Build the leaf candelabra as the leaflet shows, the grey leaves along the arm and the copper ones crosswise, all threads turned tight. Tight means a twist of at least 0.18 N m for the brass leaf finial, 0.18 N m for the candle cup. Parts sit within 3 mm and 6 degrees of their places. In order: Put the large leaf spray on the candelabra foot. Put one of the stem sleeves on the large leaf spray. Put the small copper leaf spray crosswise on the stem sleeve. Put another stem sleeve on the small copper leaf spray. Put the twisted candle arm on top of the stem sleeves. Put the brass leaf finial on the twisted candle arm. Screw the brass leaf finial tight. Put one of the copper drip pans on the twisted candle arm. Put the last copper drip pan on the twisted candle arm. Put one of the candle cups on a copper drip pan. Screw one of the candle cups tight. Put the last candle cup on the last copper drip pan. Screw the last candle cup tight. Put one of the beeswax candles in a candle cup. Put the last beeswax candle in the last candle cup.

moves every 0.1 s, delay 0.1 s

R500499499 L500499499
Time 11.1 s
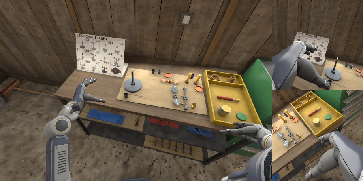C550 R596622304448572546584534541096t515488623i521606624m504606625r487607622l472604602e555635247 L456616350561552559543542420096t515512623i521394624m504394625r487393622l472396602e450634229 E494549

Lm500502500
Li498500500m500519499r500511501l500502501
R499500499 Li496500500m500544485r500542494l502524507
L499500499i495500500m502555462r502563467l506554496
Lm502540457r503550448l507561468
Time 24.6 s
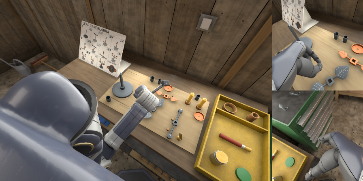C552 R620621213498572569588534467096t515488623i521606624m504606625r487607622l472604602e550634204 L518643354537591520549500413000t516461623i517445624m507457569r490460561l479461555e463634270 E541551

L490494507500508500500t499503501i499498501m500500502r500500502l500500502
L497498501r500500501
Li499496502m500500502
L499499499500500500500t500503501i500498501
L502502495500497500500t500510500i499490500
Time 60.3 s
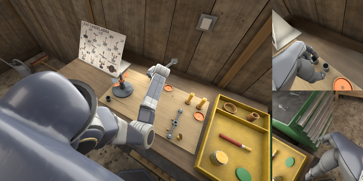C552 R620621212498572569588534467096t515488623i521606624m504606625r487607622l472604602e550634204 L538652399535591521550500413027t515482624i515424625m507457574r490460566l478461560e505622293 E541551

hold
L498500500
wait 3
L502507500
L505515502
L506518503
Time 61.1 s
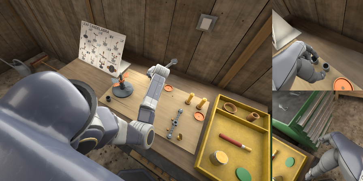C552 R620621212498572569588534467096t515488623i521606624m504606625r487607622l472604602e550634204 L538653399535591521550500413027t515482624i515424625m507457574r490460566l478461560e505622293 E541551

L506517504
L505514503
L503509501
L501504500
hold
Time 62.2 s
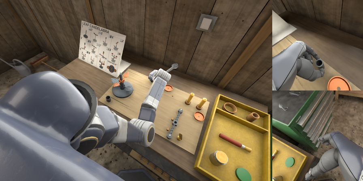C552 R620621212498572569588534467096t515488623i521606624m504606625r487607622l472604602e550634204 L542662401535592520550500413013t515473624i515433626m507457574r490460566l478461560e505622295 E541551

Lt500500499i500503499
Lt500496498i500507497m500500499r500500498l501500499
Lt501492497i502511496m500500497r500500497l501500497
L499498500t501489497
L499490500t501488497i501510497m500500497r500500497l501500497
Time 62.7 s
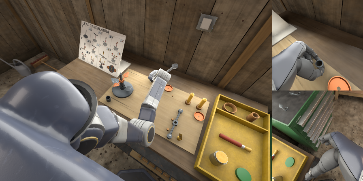C552 R620621212498572569588534467096t515488623i521606624m504606625r487607622l472604602e550634204 L542662401535592520550500413010t515472624i515438625m507457573r490460565l479461558e505621295 E541551

L498480499m500500497r500500497
L490471497500499500500m500500497r500500497l500500498
L480466495500497500500m500500497r500500497l500500498
L468468492500496499500
L459473490500495500500m500500497r500499497l500499498
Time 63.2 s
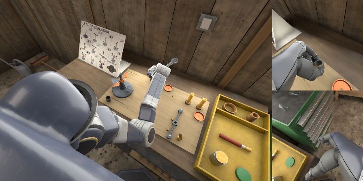C552 R620621212498572569588534467096t515488623i521606624m504606625r487607622l472604602e550634204 L537651400535592521552500415010t515472624i515438625m507456568r490460560l479461554e506622294 E541551

L456475489500495500500
L456475490500495500500m500500497l500499498
L455476490500495500500r499499498
L456476490500495500500
L456475489499494500500m500499498r499499499l500499499e500500502
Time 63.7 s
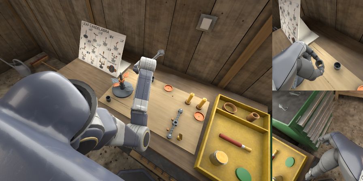C552 R620621212498572569588534467096t515488623i521606624m504606625r487607622l472604602e550634204 L514636395533591525560500420010t515472624i515437625m507456564r490459557l479459552e500625291 E541551

L456475489499494500500
L457475490500495500500
L457475490500495500500
L458476490500495500500
L462480491500495500500
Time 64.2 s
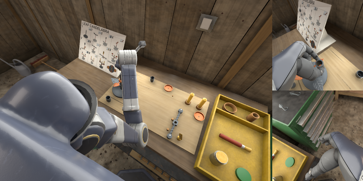C552 R620621213498572569588534467096t515488623i521606624m504606625r487607622l472604602e550634204 L490623389530591527568500426010t515472624i515437625m507455562r490458556l478458551e500625294 E541551

L474492493
L487504496500499501500
L495506498
hold
L499500500
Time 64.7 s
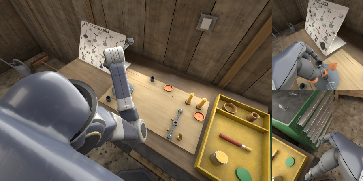C552 R620621213498572569588534467096t515488623i521606624m504606625r487607622l472604602e550634204 L478619386529591529571500430010t515472624i515437625m507455562r490458556l478458551e498625296 E541551

hold
L499500499
L499503499499500499500
L498507500498500498500
L498509500
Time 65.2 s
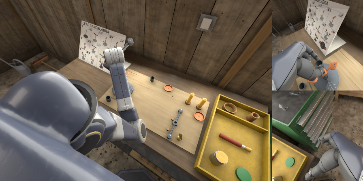C552 R620621213498572569588534467096t515488623i521606624m504606625r487607622l472604602e550634204 L478621387529591528571499430010t515472624i515437625m507455562r490458556l478458551e498625296 E541551

L499510500
L500511499
L500511499
L499512499
L499513499
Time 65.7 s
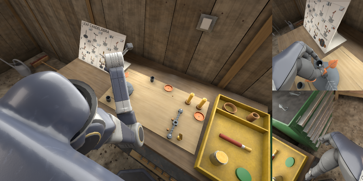C552 R620621213498572569588534467096t515488623i521606624m504606625r487607622l472604602e550634204 L478627387530591527571498430010t515472624i515437625m507455562r490458556l478458551e496627293 E541551

L499518499
L499521499
L499517499
L500511499t502488497r500499500
hold
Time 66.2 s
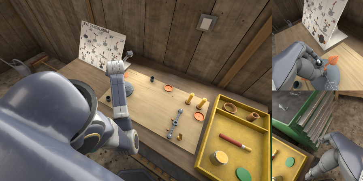C552 R620621213498572569588534467096t515488623i521606624m504606625r487607622l472604602e550634204 L478637387530591527571498430010t515472624i515437625m507455562r490458556l478458551e491630287 E541551

L499501499
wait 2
Lt501491498i501507498
Lt500497499i500502499
Lt500501500i500499500
Lt500502500i500498500
Lt500503500i500497500
Lt500504500i500496500
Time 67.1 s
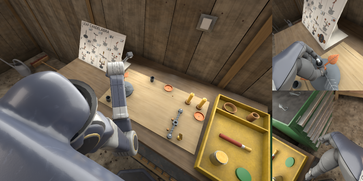C552 R620621213498572569588534467096t515488623i521606624m504606625r487607622l472604602e550634204 L478637387530591527571498430013t516473624i515436625m507455562r490457556l478458551e490630287 E541551

Lt500510500i500489500m500501505r500501502l500501504
Lt500508500i500490500m500502507r500502506l500501503
Lm499502507r500501504l501502506
Li500497500m499500506l500501503
L499498499m500499505r500500502l500500503
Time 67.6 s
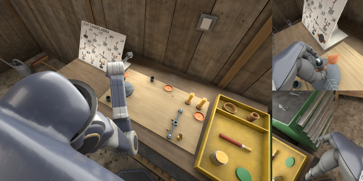C552 R620621213498572569588534467096t515488623i521606624m504606625r487607622l472604602e550634204 L478637387530591527571498430027t515483624i515424625m507457569r490459561l478460555e490630287 E541551

L497490497l500500502
L496482493500499500500r500500502
L505479483r500500502
L517481473500498500500r500500502l501500501
L529491468500497500500r500500502
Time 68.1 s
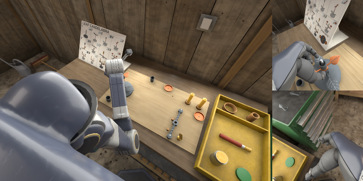C552 R620621212498572569588534467096t515488623i521606624m504606625r487607622l472604602e550634204 L478631383530591527572498430029t515483624i515423625m507456574r490459563l478461558e491630287 E541551

L538501466501497500500l501500501
L541507465501497500500r500501501
L540511465500497499500r500501501
L540513466500497499500
L540514466500496500500
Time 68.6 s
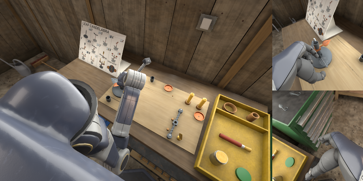C552 R620621213498572569588534467096t515488623i521606624m504606625r487607622l472604602e550634204 L498631365528591531576499435029t515483624i515423625m507456574r490460566l479461559e479633274 E541551

L540516466500496500500
L540516466500497499500
L539516466500497499500
L539516467500497500500
L539516467500497500500
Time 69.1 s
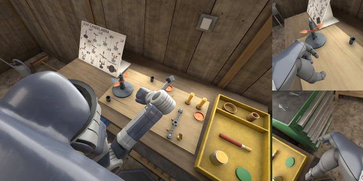C552 R620621213498572569588534467096t515488623i521606624m504606625r487607622l472604602e550634204 L520640346526590534580499440029t515483624i515423625m507456574r490460566l479461559e474634272 E541551

L539515467500497500500e519498494
L539515467500497499500
L538515466500497499500
L537515468501497500500
L534514471500497500500
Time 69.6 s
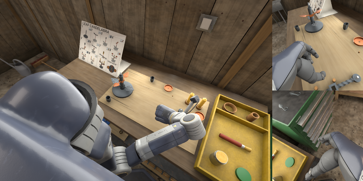C552 R620621213498572569588534467096t515488623i521606624m504606625r487607622l472604602e550634204 L542649328524590537584500446029t515483624i515423625m507456574r490460566l479461559e485632270 E541551

L524515483
L513515495500500499500
L504510501
hold
hold
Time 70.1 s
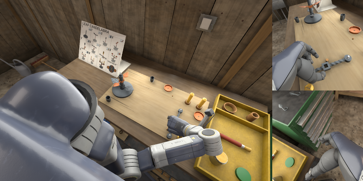C552 R620621213498572569588534467096t515488623i521606624m504606625r487607622l472604602e550634204 L554656321523589539586500448029t515483624i515423625m507456574r490460566l479461559e492630268 E541551

hold
L500507503
L502515506
L503517508
L503516508
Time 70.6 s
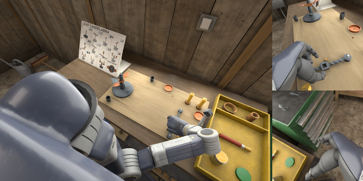C552 R620621213498572569588534467096t515488623i521606624m504606625r487607622l472604602e550634204 L554660322523589538586500448029t515483624i515423625m507456574r490460566l479461559e493630268 E541551

L502514506
L501510504
L500504502500500500500
hold
hold
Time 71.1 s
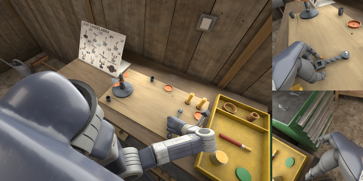C552 R620621213498572569588534467096t515488623i521606624m504606625r487607622l472604602e550634204 L556666325523589538586500448029t515483624i515423625m507456574r490460566l479461559e494630269 E541551

L499500499t500496500i500503500
Lt500488500i500511500
Li500511500
L499499500t499490500i500511500
Lt499491500i500510500
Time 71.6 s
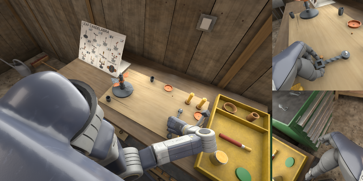C552 R620621213498572569588534467096t515488623i521606624m504606625r487607622l472604602e550634204 L556666325523590538586500448013t516473624i515433625m507456574r490460566l479461559e494630269 E541551

Lt500498499i501503499
Lt501491497i502510496m500500498r500500497l500500498
Lt502483494i503518493m500500497
L499498500t502482494m500500497r500500497l501500497
L499489500t502480494i503520494m500500497r500500497
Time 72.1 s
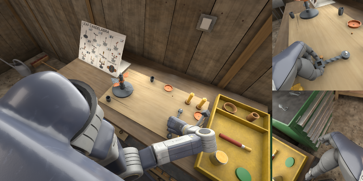C552 R620621213498572569588534467096t515488623i521606624m504606625r487607622l472604602e550634204 L556666325523590538586500448010t515471624i515436625m507456572r490460563l479461558e494630269 E541551

L497478501500501500500m500500497l501499498
L489471508500506500500m500500497r500500497l500500498
L478470516500511500500m500500497l500500498
L470475522500515499500m500500497r500499497l500500498
L467481525500517499500
